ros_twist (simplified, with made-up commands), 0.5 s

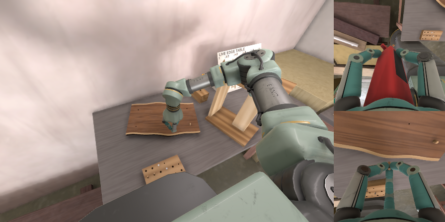R 471 -231 952, -1 0 -100, -68 -73 1, 4, tips 0 -10 146, 8 5 146, -8 5 146. L 377 288 1362, 2 1 -100, 51 -86 0, 39, tips 0 24 145, 19 -17 146, -31 -9 146. Base. Head -24 47. Camera 99 -32 1533, 62 -28 -73, -41 -91 0

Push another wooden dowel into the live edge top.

right_twist: {linear: {x: 0.172, y: -0.209, z: -0.006}, angular: {x: 0.00, y: -0.01, z: -0.97}}
right_gripper: {position: 0.000}
right_thumb: {thumb_x: 0.000, thumb_y: 0.000, thumb_z: 0.000}
right_index: {index_x: 0.000, index_y: 0.000, index_z: 0.000}
right_middle: {middle_x: 0.000, middle_y: 0.000, middle_z: 0.000}
left_twist: {linear: {x: 0.000, y: -0.001, z: 0.000}, angular: {x: 0.00, y: 0.00, z: 0.00}}
left_gripper: {position: 0.024}
left_thumb: {thumb_x: 0.000, thumb_y: 0.000, thumb_z: 0.000}
left_index: {index_x: 0.000, index_y: 0.000, index_z: 0.000}
left_middle: {middle_x: 0.000, middle_y: 0.000, middle_z: 0.000}
cmd_vel: {linear: {x: 0.000, y: 0.000}, angular: {z: 0.000}}
head: {pan: 0.00, tilt: 0.00}
